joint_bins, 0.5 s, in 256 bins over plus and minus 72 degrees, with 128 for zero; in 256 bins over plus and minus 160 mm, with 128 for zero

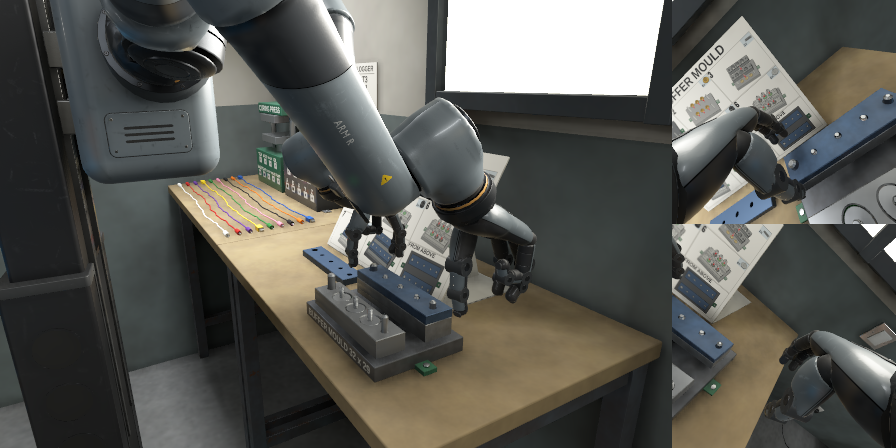R joints 75 120 -124 141 16 -22 71, 401 -342 148, -1 -1 -100, 98 18 -1, 60, tips 16 8 124, 27 85 124, 6 85 125, -13 40 66. L joints 112 14 -113 110 -119 68 -43, 390 -55 102, 4 0 -100, -99 -11 -4, 72, tips 17 -2 124, 28 -91 125, 6 -91 125, -13 -41 66. Torso joints 710. Base. Camera 55 -765 409, 33 89 -30, 94 -35 -3

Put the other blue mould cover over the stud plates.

128 128 128 128 128 128 128 159 128 128 128 128 128 128 128 128 128 128 128 128 124 145 104 153 98 124 149 193 128 128 128 128 128 128 128 128 128 128 128 128 128 128 128 128
